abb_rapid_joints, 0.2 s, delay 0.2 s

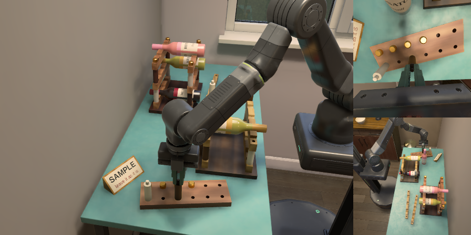R joints -40 56 68 0 55 -53, 562 335 98, 0 0 -100, -100 -5 0, 9. Torso joints 485. Base. Camera 452 985 757, 15 -82 -55, -98 -19 1
MoveAbsJ [-39.9,56.1,68.2,0.0,55.4,-52.9], vmax, fine, tool0;
g_MoveTo 8.7;
Set_torso [485.3];
Set_base [0.0,0.0,0.0];

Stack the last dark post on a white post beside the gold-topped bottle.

MoveAbsJ [-39.9,54.6,68.2,0.0,56.9,-52.9], vmax, fine, tool0;
g_MoveTo 0.0;
Set_base [-0.1,0.2,0.0];
